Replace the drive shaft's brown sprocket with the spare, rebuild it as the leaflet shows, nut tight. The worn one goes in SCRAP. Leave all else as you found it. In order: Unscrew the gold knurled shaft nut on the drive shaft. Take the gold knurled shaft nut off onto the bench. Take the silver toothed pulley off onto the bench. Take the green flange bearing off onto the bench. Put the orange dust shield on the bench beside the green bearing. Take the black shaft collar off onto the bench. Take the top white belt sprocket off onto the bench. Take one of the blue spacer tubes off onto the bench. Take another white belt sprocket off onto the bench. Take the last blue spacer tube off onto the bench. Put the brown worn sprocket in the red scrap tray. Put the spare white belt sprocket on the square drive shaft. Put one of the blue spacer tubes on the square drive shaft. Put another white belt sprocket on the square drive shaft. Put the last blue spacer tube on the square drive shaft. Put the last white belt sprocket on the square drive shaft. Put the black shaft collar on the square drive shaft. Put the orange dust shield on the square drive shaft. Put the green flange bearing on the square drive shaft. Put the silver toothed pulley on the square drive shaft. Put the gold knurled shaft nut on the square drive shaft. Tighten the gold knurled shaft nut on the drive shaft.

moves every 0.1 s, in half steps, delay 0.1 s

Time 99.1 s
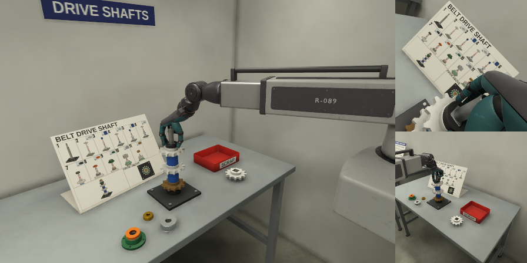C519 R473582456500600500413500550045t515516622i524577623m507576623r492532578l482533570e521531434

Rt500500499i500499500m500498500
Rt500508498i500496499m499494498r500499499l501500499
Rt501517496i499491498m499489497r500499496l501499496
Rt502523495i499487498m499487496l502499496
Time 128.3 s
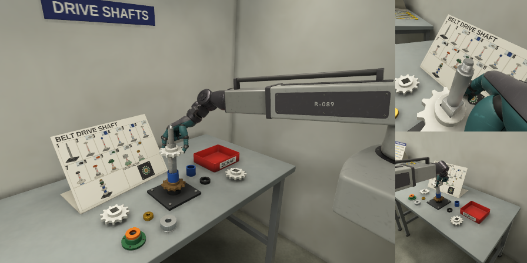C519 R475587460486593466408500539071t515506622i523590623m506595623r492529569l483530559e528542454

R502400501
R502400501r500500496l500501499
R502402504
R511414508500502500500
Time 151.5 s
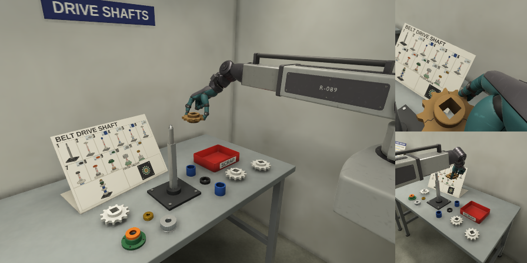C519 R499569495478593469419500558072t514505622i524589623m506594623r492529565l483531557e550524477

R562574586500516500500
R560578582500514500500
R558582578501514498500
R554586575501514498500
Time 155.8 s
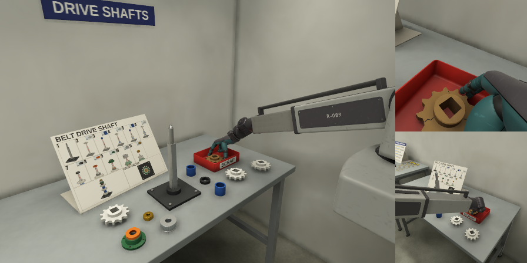C519 R522633529472593475434500575091t515495622i524600620m506602623r492529569l483531560e567579502

Rr500501503
Rr500501503l500501506
Ri500499500r500501503
hold
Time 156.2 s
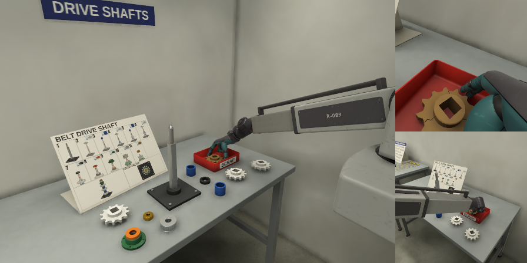C519 R522633529472593475434500575093t515494622i524601620m506602623r491531576l482532568e567579502

hold
Rl500501501
R500490500t500496500i500504499m500504500
R500472500
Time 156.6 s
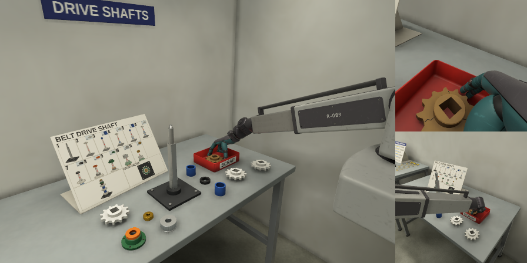C519 R522633529472593475434500575092t515494622i524600620m506601623r491532578l482532570e567579502

R500450500
R499430502
R505428493
R515446479
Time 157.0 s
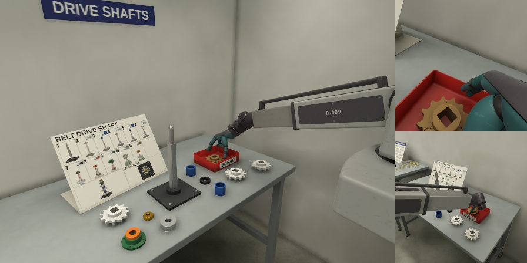C519 R522623529472593475434500575093t515490622i524604619m506605623r491532578l482532570e567570501

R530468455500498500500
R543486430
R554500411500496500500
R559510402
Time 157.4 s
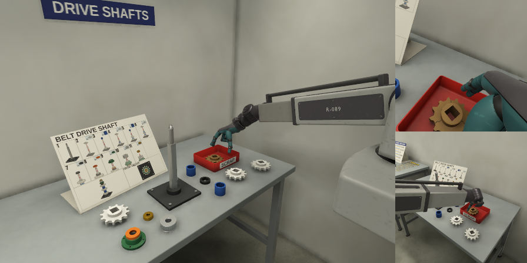C519 R528615519472593476434500575093t515490622i524604619m506605623r491532578l482532570e573563492

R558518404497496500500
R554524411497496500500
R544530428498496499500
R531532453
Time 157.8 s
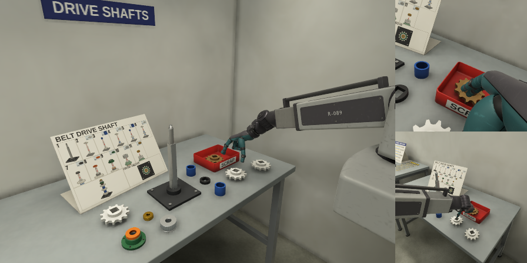C519 R540618499472593475432499573093t515490622i524604619m506605623r491532578l482532570e584565472

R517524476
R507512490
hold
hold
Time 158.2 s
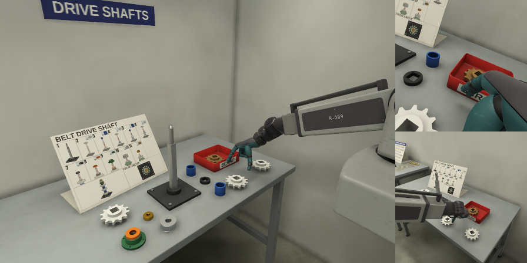C519 R544622492473593475431500573093t515490622i524604619m506605623r491532578l482532570e588568466

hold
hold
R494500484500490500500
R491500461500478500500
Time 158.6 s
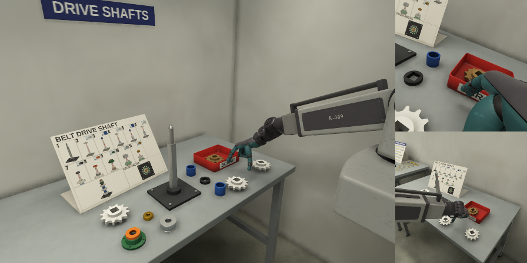C519 R544622492473593474431500573093t515490622i524604619m506605623r491532578l482532570e588568466

R487500439499468502500
R485500428499462502500
R486500436498466499500
R491500454498474499500
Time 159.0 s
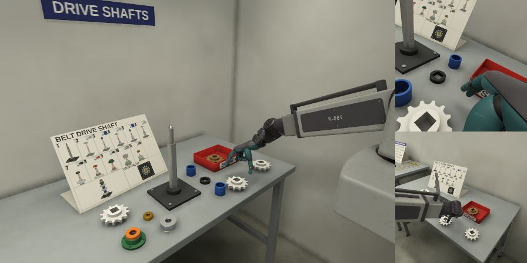C519 R542622480479593469417500556093t515490622i524604619m506605623r491532578l482532570e587568462

R495500477497486500500
hold
hold
R500500503500500500500
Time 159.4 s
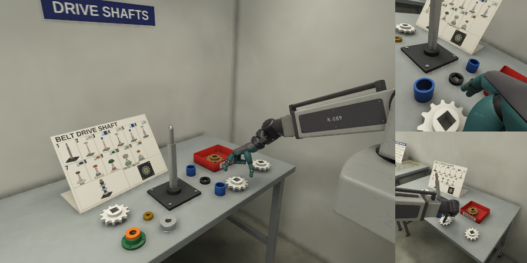C519 R541622473483593467411500546093t515490622i524604619m506605623r491532578l482532570e585568460

R502502501
R502516501
R503530502
R502538504
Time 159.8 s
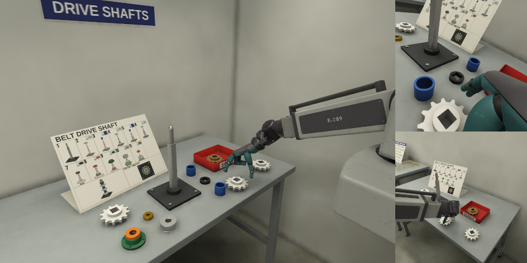C519 R541625473483593467411500546093t515490622i524604619m506605623r491532578l482532570e585569460

R500536503
R500534500
R500526500
R500514503
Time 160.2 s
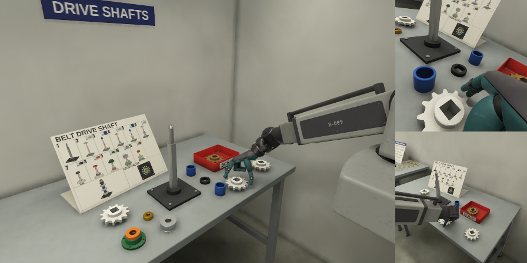C519 R541632473483593467411500546093t515490622i524604619m506605623r491532578l482532570e585575460

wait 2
R500500500
Rt500502500i500498501m500498500
Rt500505500i500495502m500495500
hold
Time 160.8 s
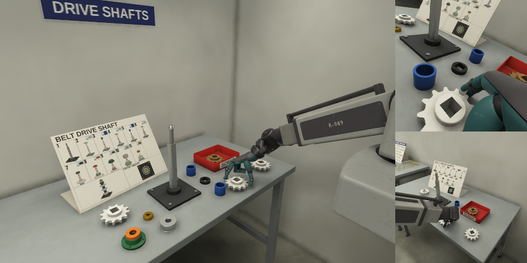C519 R541633473483593467411500546093t515490622i524603619m506605623r491532578l482532570e585577461

Rt500504500i500496502m500496500
Rt500503500i500496502m500496500
Rt500503500i500495501m500496500
Rt500503500i500495501m500496500
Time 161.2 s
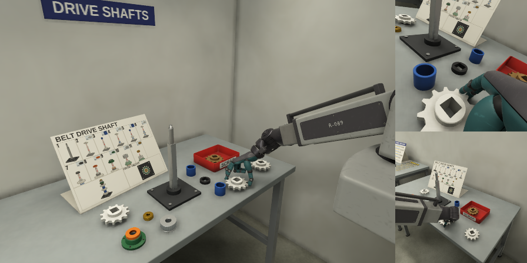C519 R541633473483593467411500546087t515496622i524597621m506599623r491532578l482532570e585577460

Rt500504500m500496500
Ri500497501m500496500
Rt500504500i500495501m500496500
Rt500504500i500492501m500496500
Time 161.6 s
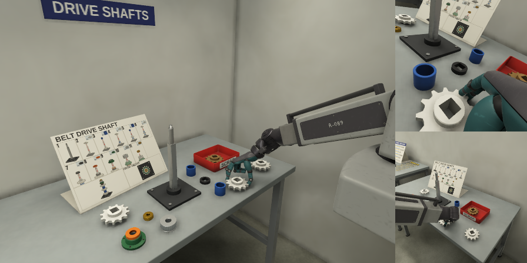C519 R541633473483593467411500546080t515499622i524593622m506595623r491532578l482532570e585577461

Ri500492501m500501500
Rt500498500i500496500m500501500
Rt500509500i499496500m500496500r500499498l501500499
Rt501519500i499493501m500491500r500499496l501499496
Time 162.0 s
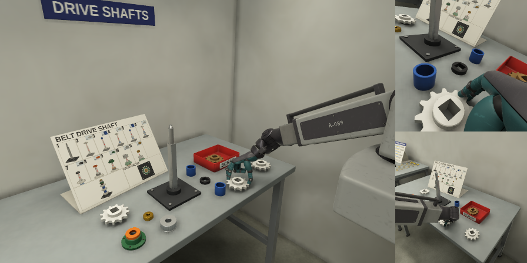C519 R541633473483593467411500546076t515500622i524587623m506595623r491532578l482532570e585577460

Rt501527499i499489501m500487500l502499496
R500496503t502524499r500499496l502499496
R499478502t502524498i499486500m500487499r500499496l502500496
R499452502r500499496l501499496
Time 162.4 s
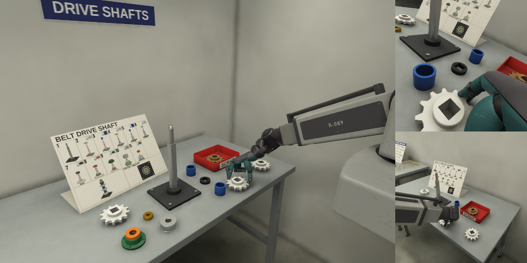C519 R541632473483593467411500546071t515503622i524587623m506592623r492531574l483531565e585577461

R494418501r500499496l501499496
R488392499r500499496l500499496
R475380497
R465378495r500499496l500500498
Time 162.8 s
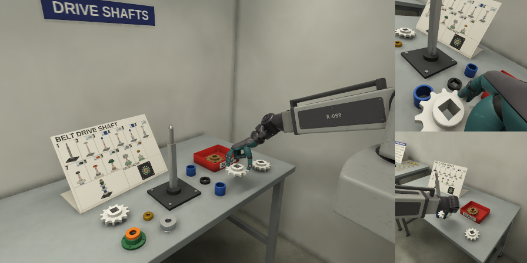C519 R539614473483593467411500546071t515503622i524586623m506592623r492529570l484530560e585563459

R451380492499498502500r500499496l500501498
R443382491
R431388490499498502500r500500496
R425394488499496502500
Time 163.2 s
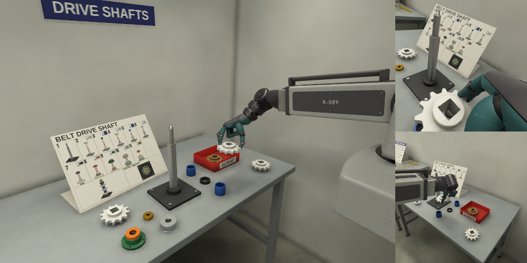C519 R529588471483593467411500545071t515503622i524586623m506592623r492528566l483531557e577542457

R416400487
R410404485499498502500
R404412483499498502500
R400420483499496502500
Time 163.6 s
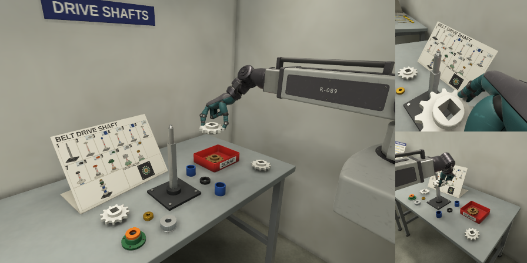C519 R510567468484593467410500543071t515503622i524586623m506592623r492529565l483531557e562524456

R392430482499496502500
R389440480
R393462481499498502500
R404486483499496502500
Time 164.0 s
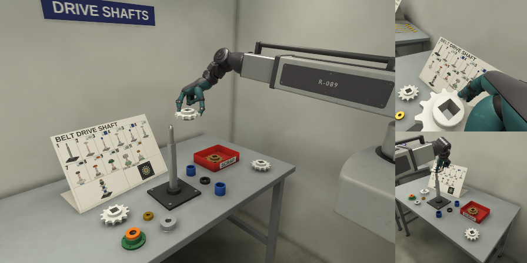C519 R487552463486593466409501541071t515503622i524586623m506592623r492529565l483531557e542512456

R434514490
R466530496
R490526500
hold
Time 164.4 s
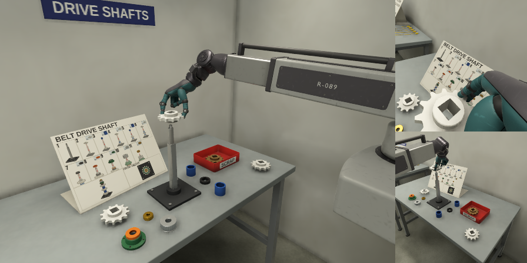C519 R475556461486593465408501539071t515503622i524586623m506592623r492529565l483531557e528512455

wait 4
R502500504
hold
Rt503524498r500500498l501500500
R503498502
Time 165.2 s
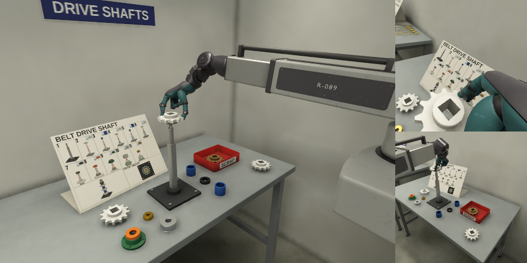C519 R475556461485593465408500539071t515503622i524586623m506592623r492529565l483531557e528514455

hold
R502500504
R499510504499500502500
R498522506496500502500
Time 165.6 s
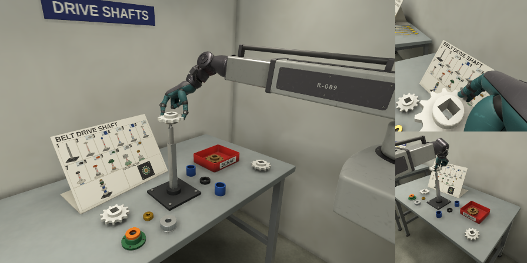C519 R475556461485593465408500539071t516503622i524586623m506591623r492528565l483531556e528514455

R498528506
R499530504
R502538501
R502546501
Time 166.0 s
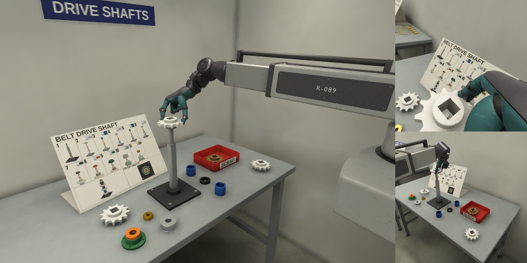C519 R474562461485592464408500539071t516503622i524586623m506591623r492528565l483531556e528519456

R502550501
R500552503
R503542502
R503530502t500524498
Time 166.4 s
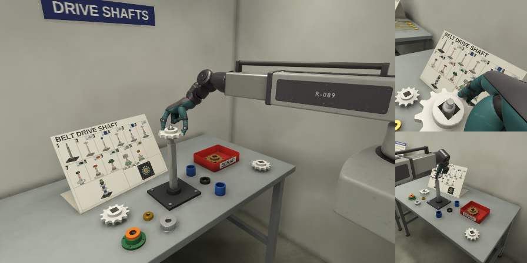C519 R474573461485592464408500539071t516503622i524586623m506591623r492528565l483531556e528528456

R502522501
R500520503
hold
hold
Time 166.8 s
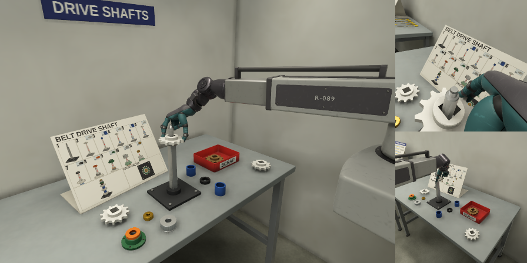C519 R474579461485592464408500539071t515503622i524586623m506592623r492528565l483531556e528533456

R503500502
hold
R502502504
R500512503
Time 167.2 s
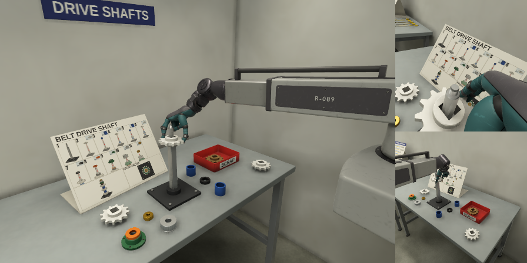C519 R474579461485592464408500540071t515503622i524587623m506592623r492528565l483531556e528533456

R502528501
R502552501
R502570504
R502580504
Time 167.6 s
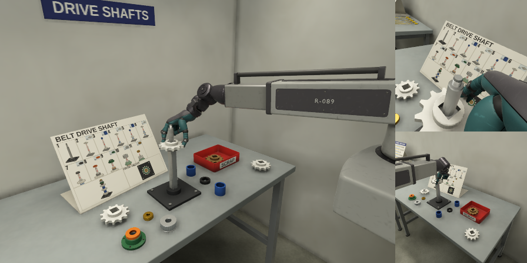C519 R474585461485592464408500540071t516503622i524587623m506592623r492528565l483531556e528539456

R502582504
R503582502
R503584502
R502584501
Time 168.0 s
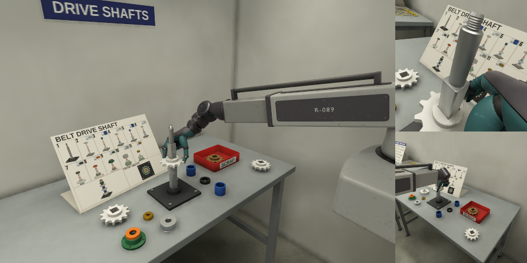C519 R474603461485592464408500539071t516503622i524587623m506592623r492528565l483531556e528553456

R500582503
R502568504
R503554502
R503538502
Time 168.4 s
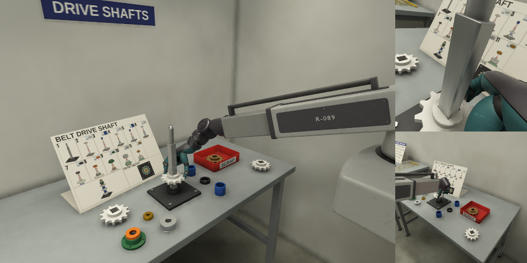C519 R474620461485592464408500540071t516503622i524587623m506592623r492528565l483531556e527568457

R502526501
R502514501
hold
hold
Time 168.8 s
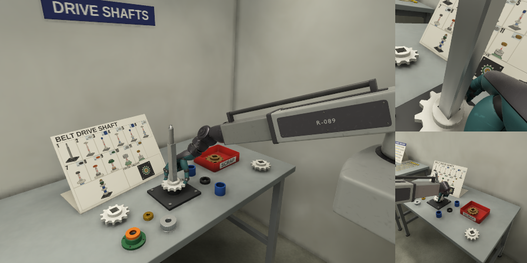C519 R474626461484592464408500540071t516503622i524587623m506592623r492528565l483531556e527573457

Rt499512500i499493501m500494500r500500499
Rt501500500i499500500m500499500r500500499
Rt500499500i500501500m500501500r499500500
R500502503t500499500r499500500
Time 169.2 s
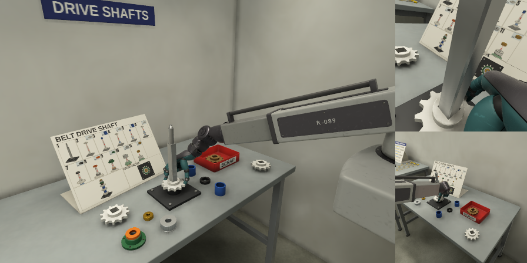C519 R474626461484592464408500540073t516502622i524588623m506593623r492528565l483531556e527573457

Rt499499500m500501500r500500499
Rt499499500i500501500r500500499
R502500501t499495500i500505499m500505500r501500500l500500501
Rt499492499i499512497m500508500r500500504l500500502
Rt499490499i499514496m500510500r499502509l499500508
Rt499495500i499509498m500506500l500499509
